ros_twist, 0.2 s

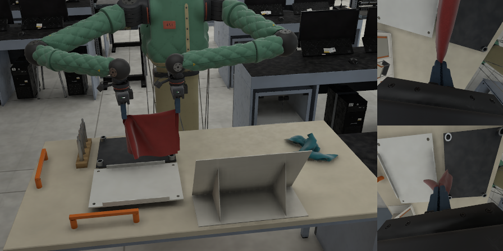R 713 -286 270, 1 0 -100, -99 -15 -1, 2. L 687 -55 270, 0 0 -100, -100 -5 0, 3. Base. Camera 2310 -167 1029, -88 9 -46, 11 99 -2

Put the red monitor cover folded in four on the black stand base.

right_twist: {linear: {x: -0.044, y: -0.222, z: -0.040}, angular: {x: 0.04, y: 0.03, z: -0.29}}
right_gripper: {position: 0.004}
left_twist: {linear: {x: 0.016, y: -0.217, z: -0.038}, angular: {x: 0.02, y: 0.02, z: -0.28}}
left_gripper: {position: 0.004}
cmd_vel: {linear: {x: 0.000, y: 0.001}, angular: {z: 0.01}}
